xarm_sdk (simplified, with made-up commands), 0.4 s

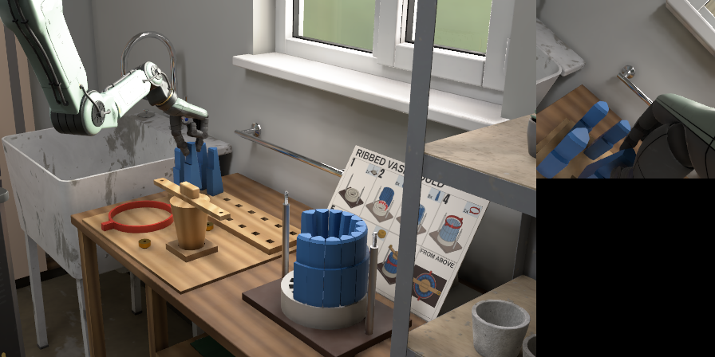R 701 149 191, 4 -10 -99, 97 -24 6, 10, tips 19 36 148, 21 75 150, 8 54 76, -13 51 68. Camera -701 -1155 814, 75 56 -35, 59 -80 0
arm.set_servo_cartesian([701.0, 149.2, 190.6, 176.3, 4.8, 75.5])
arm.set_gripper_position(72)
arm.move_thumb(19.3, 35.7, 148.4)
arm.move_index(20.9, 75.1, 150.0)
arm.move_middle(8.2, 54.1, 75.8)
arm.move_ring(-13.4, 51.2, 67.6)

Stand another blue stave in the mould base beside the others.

arm.set_servo_cartesian([664.1, 82.3, 200.9, 175.7, 5.0, 73.2])
arm.set_gripper_position(0)
arm.move_thumb(21.3, 55.3, 142.5)
arm.move_index(23.8, 56.2, 143.5)
arm.move_middle(8.1, 54.0, 75.7)
arm.move_ring(-13.3, 52.0, 67.4)
